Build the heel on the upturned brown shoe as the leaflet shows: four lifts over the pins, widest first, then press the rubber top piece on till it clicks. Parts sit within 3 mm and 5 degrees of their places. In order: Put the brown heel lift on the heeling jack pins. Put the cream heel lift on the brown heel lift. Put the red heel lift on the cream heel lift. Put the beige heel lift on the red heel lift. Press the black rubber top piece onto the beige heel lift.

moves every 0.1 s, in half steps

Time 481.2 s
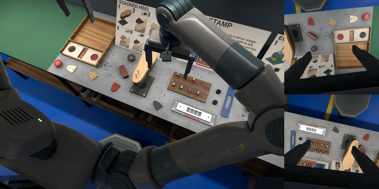C566 R514643342500600500407500536128e564593276 L416648423500600500407500536128e341595384

R499498497 L499498497500500500497
R506498495500512500500 L497484497500512500500
R516496490500528500496 L492462498500528500494
R533502483500554500500 L471448493501552498500
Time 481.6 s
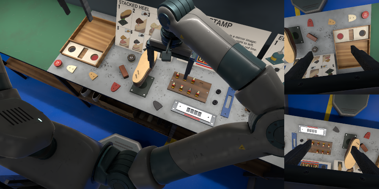C566 R516643342500600500410500544124e565593275 L415644424500600500410500544119e341594384

R548514475500576500496e515508459 L438446489501576498493
R559528470500590500500e520516448 L404474485500590500500
R566536468500598500496e523522444 L380516482500598500493
R570542469500600500500e525530445 L376562482500600500500
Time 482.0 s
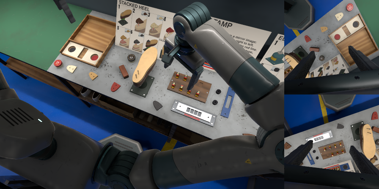C566 R526648337500600500443500582116e568595266 L400642421501600500443500582105e331597382

R573546468501602498497e525534445 L381592484500600500493
R571548468499600497500e523534446 L392610485499600502500
R573550466499600497497e522538448 L402618484499600502492
R571550466500600500500e522540450 L412624485499602502500
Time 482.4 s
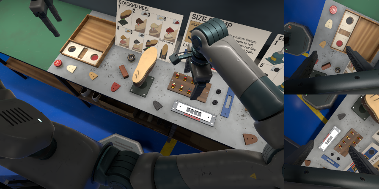C566 R538656332500600500498500600110e572601257 L382660419500600500498500600090e311612380

R571552468500600500496e526554456 L421630486500602500493
R571550468500602500500e527562460 L429634486500602500500
R571552468498602499497e524562462 L435638488500600500500
R571552468499602497500 L442642490500600500500
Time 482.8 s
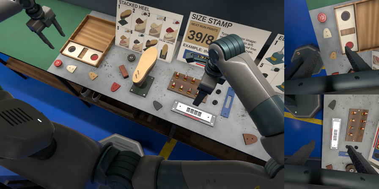C566 R550665327499600500554501584103e576611249 L371683417500600500553500585083e298627377

R571554468499600497496e520564462 L450644491500600500500e455568478
R568554469501600498500 L457648491500602500500e464560481
R568554469501600498497 L463648493500602500500
R569554467501600498500 L468650494500602500500
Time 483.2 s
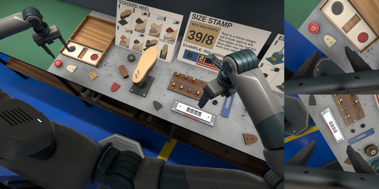C566 R562674322500600500591500540096e579622241 L364708416500600499591501541083e291638373

R568554469499600497496 L475650494501600498500
R568556469498602499500e509560465 L480644496501600498500
R568556469500602500497e506560466 L487632496503600499500
R568556469501602498500 L490608497503590499500
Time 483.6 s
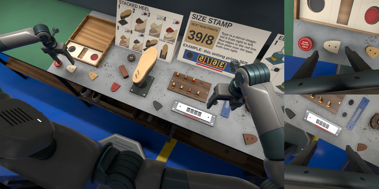C566 R573684318499600500599501483089e581632235 L360732416500600499599500484083e290647372

R569556467499600497496 L495582496503576499500
R568554469499600497500 L497552497503550499500
R566556468499600497500 L499528497500528500500e507502504
R566556470501600498500
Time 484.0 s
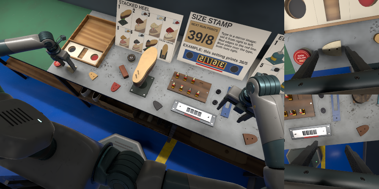C566 R585693313500600500573500431085e581640230 L360741416500600500590500457083e290650373

R566558468501600498500
R566558470501602498500
R566558470501602498500
R564558470501600498500
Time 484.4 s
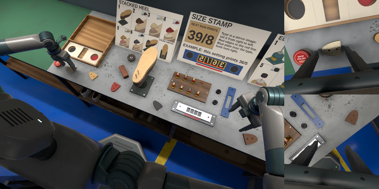C566 R596703308500600500523500403085e580646225 L360741416500600500590500456083e291650373

R564558470501600498500
R564558470498600499500
R563560471498602499500
R563562471498602499500
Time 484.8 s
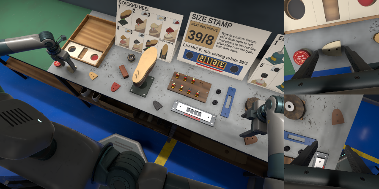C566 R607714303499600500465499406085e580649223 L360741416500600500590500456083e291650373

R561562471501600498500
R561562471501600498500
R561562471501600498500
R559564472499602497500
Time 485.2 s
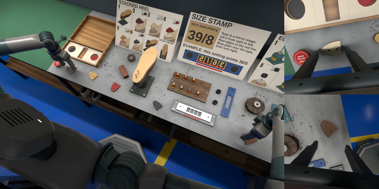C566 R617725299499600500419499441085e580651222 L360741416500600500590500456083e291650373

R558566474499600497500
R551566476499590497500
R544562480501574498500
R532552485501550498500
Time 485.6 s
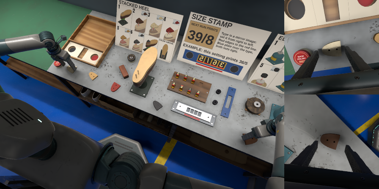C566 R626736295499600500401499487085e580651225 L360741416500600500590500456083e291650373

R520542489501528498500
R508528494
hold
hold
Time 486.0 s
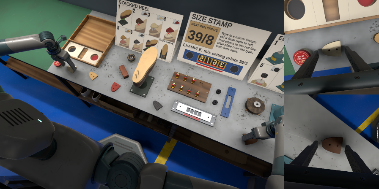C566 R628741294499600500400499496085e581651227 L360741416500600500590500456083e291650373

hold
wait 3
R496494499 L496498499
hold
hold
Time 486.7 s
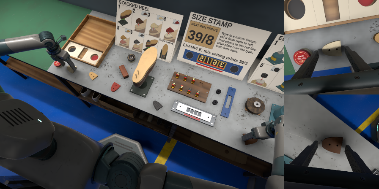C566 R627741294500600500400500495085e581651226 L360741416500600500590500456083e290650373

hold
R499500497
R499508497
R499520497501500498497
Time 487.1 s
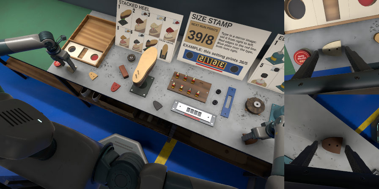C566 R627741294500600500400500495083e581651226 L360740416500600500590500456083e290650373

R499524497
R498522499501500498493
R498516499
hold
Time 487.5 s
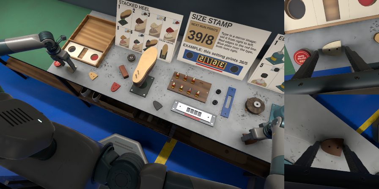C566 R627745294500600500400500495075e581651227 L360740416500600500590500456083e290650373

hold
hold
R496498499500498500479
hold
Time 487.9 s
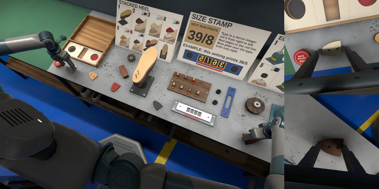C566 R627746294500600500400500495065e581651227 L360740416500600500590500456083e290650373

R499498497
R499498497
hold
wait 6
R496476499500484500500 L500508500
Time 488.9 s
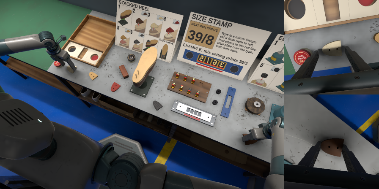C566 R627745294500600500400500494065e581651227 L360740416500600500590500456083e290650373

R494452500499464502500 L502518501503502499500
R483420507499438502500 L502524501
R468398515499420502500 L500524500501502498496
R446386527500410500500 L500518500
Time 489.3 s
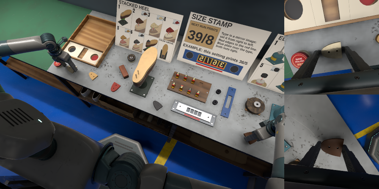C566 R624733296500600500408500460065e580651225 L360744416500600500590500456079e291651374

R426382536500404500500 L498514499500500500493
R408390547500404500500
R396402552499402502500 L498502499500500500495
R385416559499404502500
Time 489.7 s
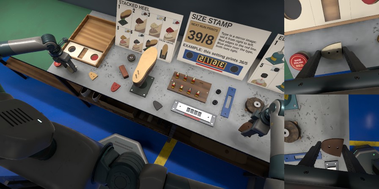C566 R610715304501600500443501418065e580650223 L360746416500600500590500456071e291652374

R380426561499402502500 L498500499500500500481
R375436564499404502500
R371444565499402502500
R368452568499402502500
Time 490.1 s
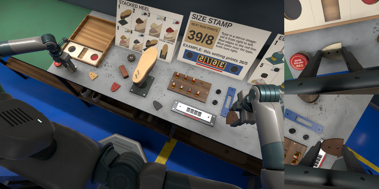C566 R590705314501600500496500400065e581646229 L360746416500600500590500456063e291652374

R366456567499402502500
R365462569499404502500
R364466569499404502500e506450588
R363470571499404502500e503448597
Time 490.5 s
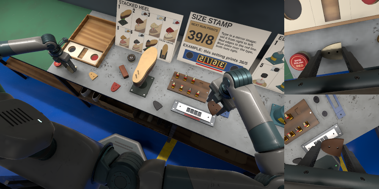C566 R568699326501600500550499413065e583640241 L360746416500600500590500456063e291652374

R363472571499402504500e499444604
R363476571499402504500e494450615
R361480570501402504500e486448619
R361482570501404503500
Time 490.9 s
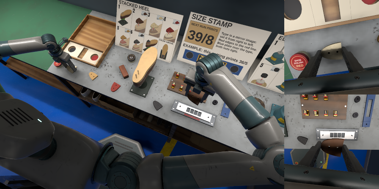C566 R546695337501600500589499453065e582631258 L360746416500600500590500456063e291652374

R361484570501404503500
R361486570501404503500
R361488570499402502500
R363490571499402502500e447470643
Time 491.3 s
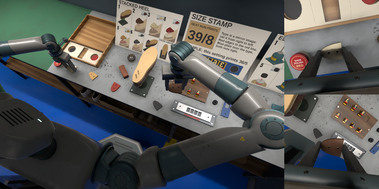C566 R523693349501600500600499508065e577624280 L360746416500600500590500456063e291652374

R363492571499402502500e440474640
R363492571501404503500e433478636
R364494569501404503500e428488631
R374496563501404503500e427496620
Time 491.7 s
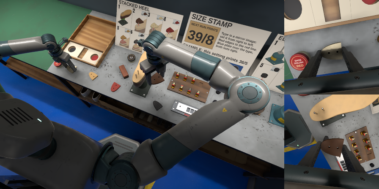C566 R501692361501600500580499560065e566620303 L360746416500600500590500456063e291652374

R389496556501406503500e430500604 L501500498
R413498544501418503500
R436498532501436503500
R463498518502462501500
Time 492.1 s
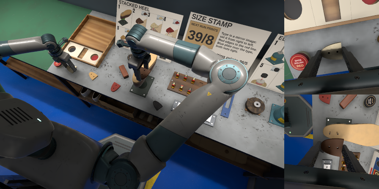C566 R486691369500600500546500589065e556620318 L360746416500600500590500456063e291651374

R484498505500482500500
R496498499
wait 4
R503498497
hold
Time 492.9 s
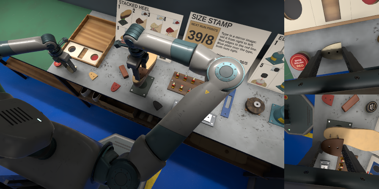C566 R485691369500600500542500591065e554620320 L360746416500600500590500456063e291652374

hold
R491502503
R479506508499500502500
R469508511
